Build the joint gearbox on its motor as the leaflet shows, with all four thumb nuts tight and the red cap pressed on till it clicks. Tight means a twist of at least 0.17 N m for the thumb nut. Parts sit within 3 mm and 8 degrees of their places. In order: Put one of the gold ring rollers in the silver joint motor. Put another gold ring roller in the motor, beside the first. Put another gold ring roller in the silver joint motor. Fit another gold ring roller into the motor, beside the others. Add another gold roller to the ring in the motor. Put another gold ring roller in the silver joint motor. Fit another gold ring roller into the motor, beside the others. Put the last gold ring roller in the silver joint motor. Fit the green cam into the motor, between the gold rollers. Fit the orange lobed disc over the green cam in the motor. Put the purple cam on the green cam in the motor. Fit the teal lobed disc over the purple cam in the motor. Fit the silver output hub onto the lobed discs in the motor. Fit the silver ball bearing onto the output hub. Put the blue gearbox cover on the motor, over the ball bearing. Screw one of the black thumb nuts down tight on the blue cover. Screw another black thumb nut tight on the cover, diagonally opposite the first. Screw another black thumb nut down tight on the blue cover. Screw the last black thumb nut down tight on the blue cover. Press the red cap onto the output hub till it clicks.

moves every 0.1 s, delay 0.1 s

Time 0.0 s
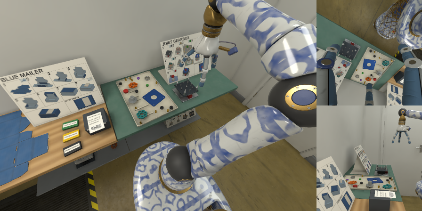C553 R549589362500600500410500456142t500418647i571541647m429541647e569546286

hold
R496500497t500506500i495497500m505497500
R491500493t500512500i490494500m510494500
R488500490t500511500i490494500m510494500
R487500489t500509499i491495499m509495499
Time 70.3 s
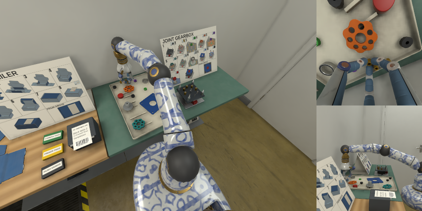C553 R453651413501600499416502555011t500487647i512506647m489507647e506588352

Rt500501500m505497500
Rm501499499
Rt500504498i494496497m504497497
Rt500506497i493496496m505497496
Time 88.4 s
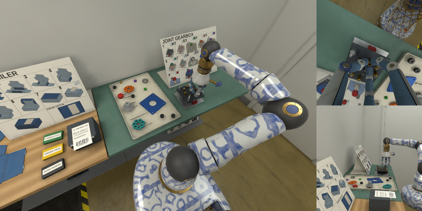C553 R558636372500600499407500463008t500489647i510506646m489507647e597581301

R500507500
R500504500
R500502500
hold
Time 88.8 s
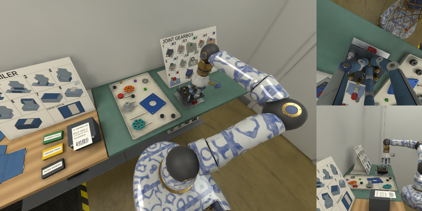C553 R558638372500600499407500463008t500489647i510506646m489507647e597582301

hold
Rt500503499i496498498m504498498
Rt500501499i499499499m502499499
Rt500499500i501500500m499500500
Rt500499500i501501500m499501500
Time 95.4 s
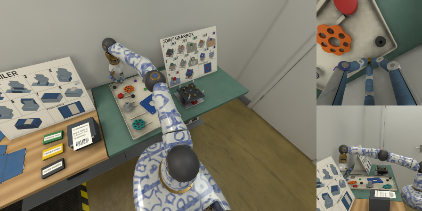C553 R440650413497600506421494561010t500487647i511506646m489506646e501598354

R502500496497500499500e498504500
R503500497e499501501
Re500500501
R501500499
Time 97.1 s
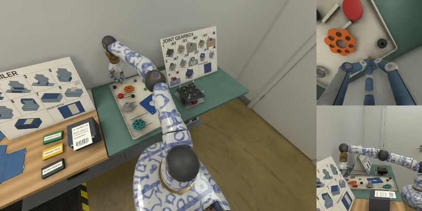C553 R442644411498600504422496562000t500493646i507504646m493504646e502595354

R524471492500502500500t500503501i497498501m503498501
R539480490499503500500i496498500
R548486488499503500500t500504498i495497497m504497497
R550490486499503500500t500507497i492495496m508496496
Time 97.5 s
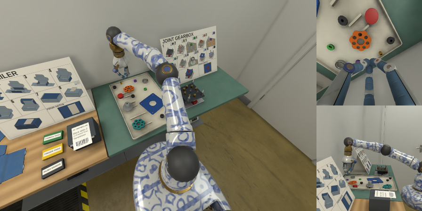C553 R457635407498600504424496565000t500494648i507504648m493504648e520586354

R536494489499503500500t500506497i493496496m507496496
R515497496
hold
hold
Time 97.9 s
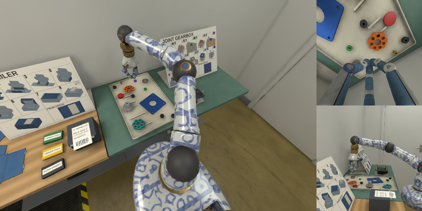C553 R466633405498600504426496567000t500494647i507504648m493504647e531584353

R501500500500500500500
Rt500505497
R500499500
hold
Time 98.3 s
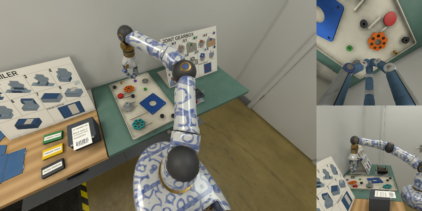C553 R466633405498600504426496567000t500494647i506504648m493504647e531584353

Rm506497497
Rt500504498
Ri494497497
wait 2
R496502501t500503498i495497497m505497497
R489504503501502500500t500499498i499500498m501500498
R478508506501504501500t500494499i504502499m497502499
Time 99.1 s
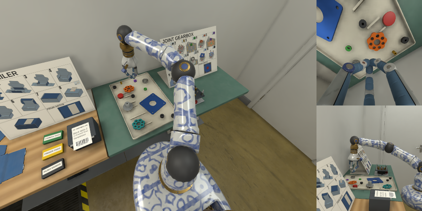C553 R464634405498600504427496568000t500493647i507504647m493504647e529585353

R468511509501506501500t500493500i506504500m495503500
R462514511501508501500i505503500
R460515512502509502500
R466516510502508502500i501500500
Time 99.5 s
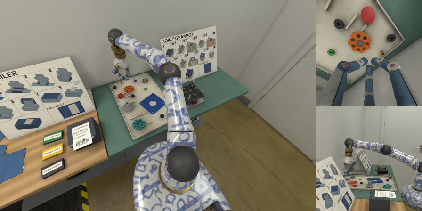C553 R451639409498600505433495574011t500486647i512507647m489507647e517588354

R475517507502507501500
R485514505i499499500
R493511502501502501500t500501500m501499500
R498506501
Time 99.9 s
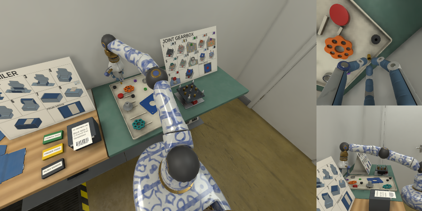C553 R441646412497600507440493579012t500486647i512507647m488507647e504593354

hold
hold
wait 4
R500502499
R500504499
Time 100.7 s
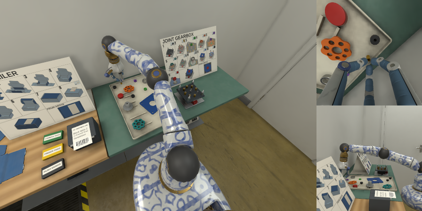C553 R441647412496600507440492580010t500487647i511507647m489506647e504594354

R500505500
R500505500
R500505500
R500504500499500499500
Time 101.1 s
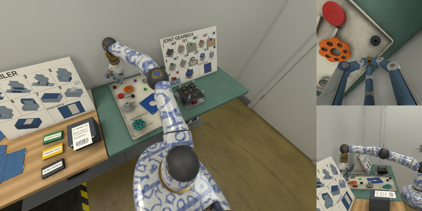C553 R441649412496600507440492580010t500487647i511507647m489506647e505595354

R501502499496500498500e488512500
R501502497496500498500
R502504499
R501504499
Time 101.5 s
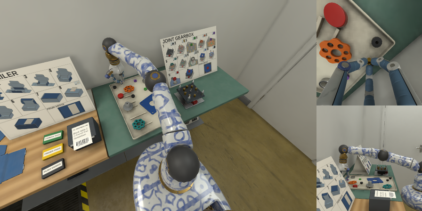C553 R441650411499600503440497580010t500487647i511507647m489506647e502598354

hold
R500501500m500500499
hold
hold
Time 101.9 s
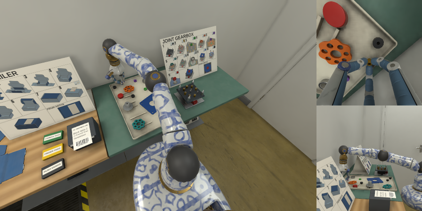C553 R441651411499600503440497580010t500487647i511507647m489507647e502599355

Ri500499499
R500500500
Rt500500499
R500500499i499499500
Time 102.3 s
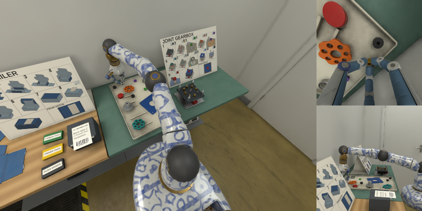C553 R441651411499600503440497580011t500487647i512506646m488507646e502599355

hold
R500500500t500501500
Rt500502499i497498498m503498498
Rt500504498i494497497m506497497
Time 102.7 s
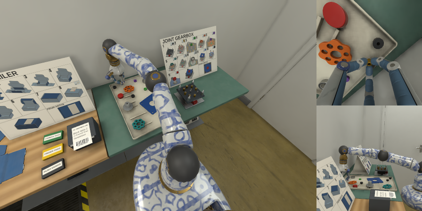C553 R441651411499600503440497580010t500487646i511506647m489507646e502599355

Rt500503499i496498498m504498498
hold
Rt500503499i496498498m504498498
R500498500
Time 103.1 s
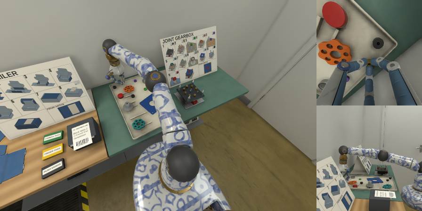C553 R441652411499600503440497580008t500487646i511506646m490506646e502599355

R500493499m503498499
R502487499
R507477497500502500500
R514470495500504500500e513479498
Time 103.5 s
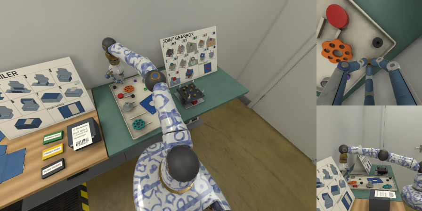C553 R442647411499600503441497580008t500488646i510506646m489506646e503596354

R529474492500505500500e534475500
R543483488499506500500
R551488486499508500500m504497497
R551490486499508500500m505497497
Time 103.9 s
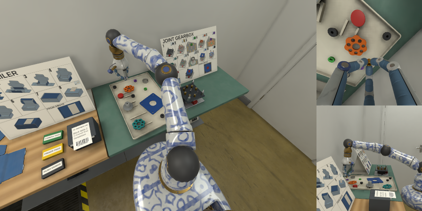C553 R456637407499600504448496585008t500488646i510506646m489506646e523586354

R552491485498509500500
R552490486498509501500m504498498
R551490486499510501500t500504498
R552491485499511500500e546491482
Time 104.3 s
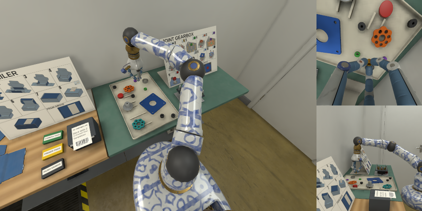C553 R476634401498600504458496591008t500487646i511506646m490506646e541581350

R551491486498510500500e543493480
R551491487498510500500e541493477
R552490486499511500500e539493474
R551490486499511500500e536494472
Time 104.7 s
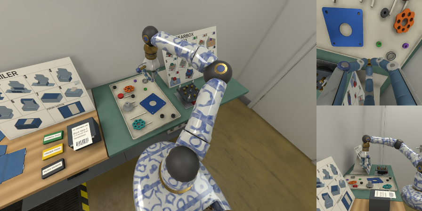C553 R501629394498600504475496597008t500488646i511506646m490506646e565576338

R551490486499511500500e533495471
R551491487499511500500e531496470
R552493486499510500500e530498469
R552495486499510500500e527500469
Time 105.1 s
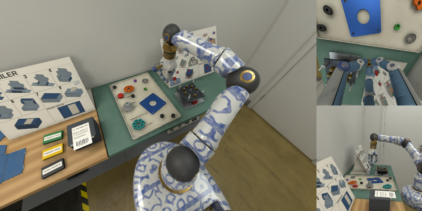C553 R523625388498600504491496600008t500488646i511506646m490506646e580575324

R552498486499509500500e526502468
R553500486499509500500e524503468
R551501487499508500500e521504470
R549502487499507500500e518505472
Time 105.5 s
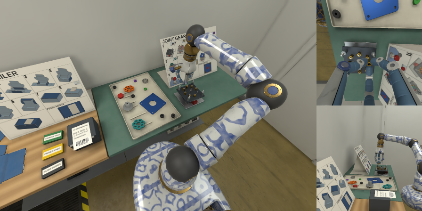C553 R546624382497600503505497600008t500488646i511506646m490506646e591576310

R541507489499506499500e515507477
R532512491500505499500
R518514496500504500500
R508512498
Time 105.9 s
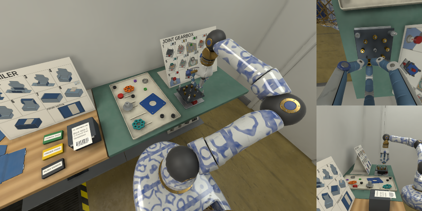C553 R561628378498600503512497599008t500488646i511506646m490506646e595579302

R501507500
hold
hold
hold
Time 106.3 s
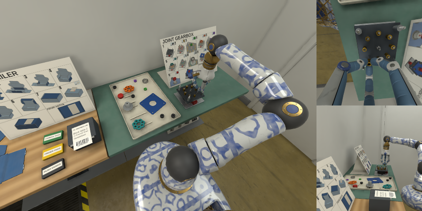C553 R563631377498600503514497599008t500488646i511506646m490506646e597580301

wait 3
R500501502498500499500
R500502503497500498500
R499503502
R499503500
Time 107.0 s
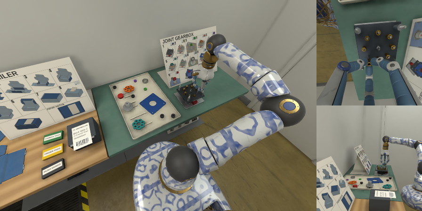C553 R563632378499600500514500599008t500488646i511506646m490506646e596580303

R500504500
R500506500
R500508500
R500509500
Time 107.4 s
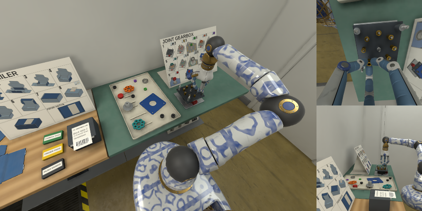C553 R563634378499600501514500599008t500488646i511506646m490506646e596581304

R500508500
R500507500
R500506500
R500505500i497497498m503498499
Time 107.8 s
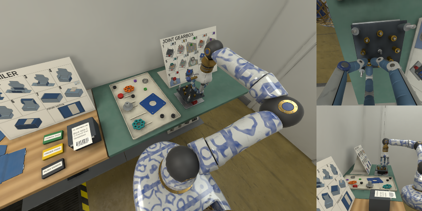C553 R563638378499600501514500599008t500488646i510506646m490506646e596582304

hold
Rm502499499
R500500500i497498499m503498499
hold
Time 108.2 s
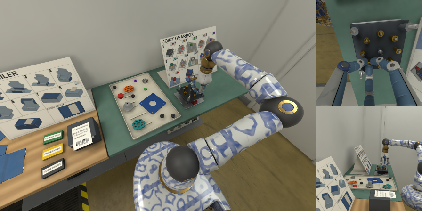C553 R563639378499600501514500599008t500488646i511505646m489506646e597582303

Rt500502499i498499499m502499499
Rt500501499i499499499m501500499
Rt500499500i500500499m499500500
Rt500499500i501501500m499501500
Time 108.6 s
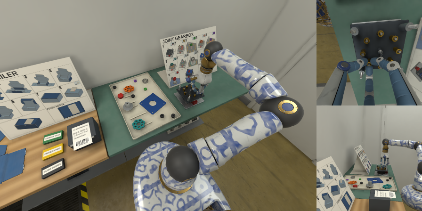C553 R563639378499600501514500599009t500487646i511506646m489507646e597582303

Rt500498500i502501500m498501500
Rt500499500
R500499500e501503501
R500495500t500499500i501501500
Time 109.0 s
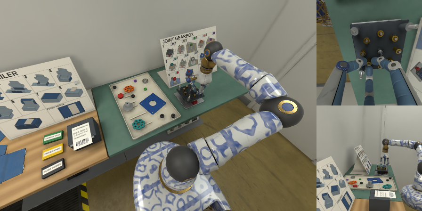C553 R563638378499600501514500599013t500485646i513507646m487508646e597582304

R500490500m499500500
R500486500
R500484500
R500483500t500499501
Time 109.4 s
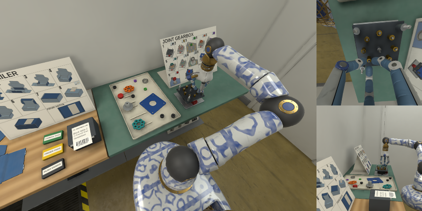C553 R563634378499600501514499599015t500485646i514507646m487508646e596581303

R500484500
R500490500
hold
hold
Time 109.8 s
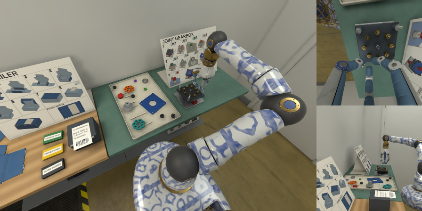C553 R563629378499600501514500599016t500484647i514508647m487508646e595578303

Ri500501501
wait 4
R498493501500499500500t500496500i504502500m496503501
R493487502500497500500e496498506
R480487505500494500500m496502500
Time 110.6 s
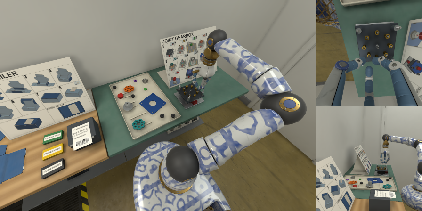C553 R562626379499600501512499599022t500481647i516509647m484509647e594577304

R467490508500492500500
R457494511500489500500
R451497513500487500500e481498531
R448499514500485500500e479501534
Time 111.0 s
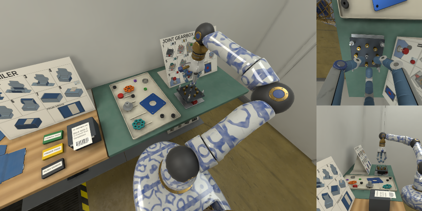C553 R544623383500600500496500600025t500480647i518510647m482510646e587575315

R449501514500484500500e476501533
R450506514500484500500e475503532
R451510513500483501500e475506531
R451515513500483501500e475509530
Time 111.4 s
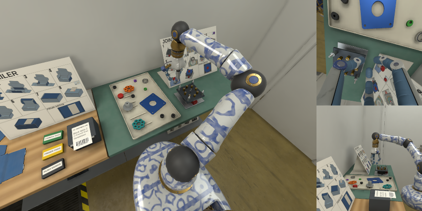C553 R522625389500600499471501596025t500480647i518510647m482510646e575576330

R453519512501483500500e474511529
R453521513501483500500e472513528
R453521513501485501500e469514527
R453522513501486501500
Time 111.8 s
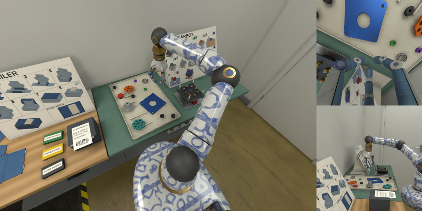C553 R501634395500600499449501586025t500480647i518510647m482510646e562582342

R455522511501487500500e466508520
R463522509501489500500e471502513
R474522507501492501500
R486518504500495501500
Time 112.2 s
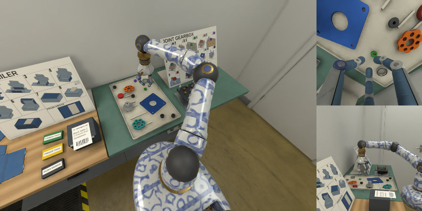C553 R485644399501600499435501576025t500480647i518510647m482510646e550585350

R494513502
R498506501
hold
hold
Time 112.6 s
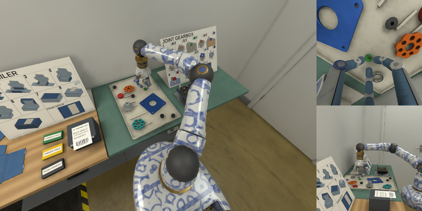C553 R483648399500600499434501575025t500480647i518510647m482510646e548586351

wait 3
R501503499500499500500
R501506498
R500509498
R499511499
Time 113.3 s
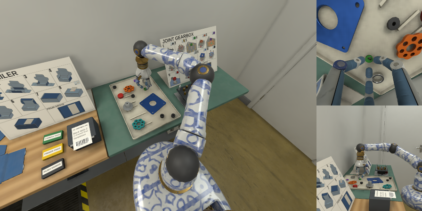C553 R483649399500600499433501574025t500480647i518510647m482510646e549587351

R500509500
R501506500
hold
R500501500
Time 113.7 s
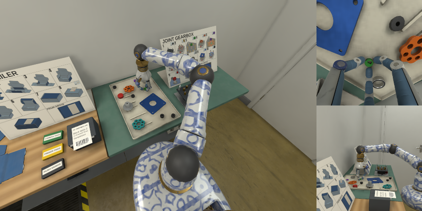C553 R483653399500600499433500574025t500480647i518510647m482510646e549588351

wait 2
Rt500505500i495497500m504498500
hold
Rt500506500m504498500
Rt500502499i498498499m502499499
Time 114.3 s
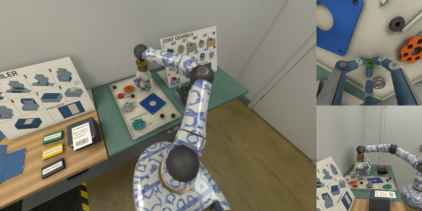C553 R483653399500600499433500574019t500484647i515509647m484509647e549588351

Rt500502498i497498498m503498498
hold
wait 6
R500499501
R500496500
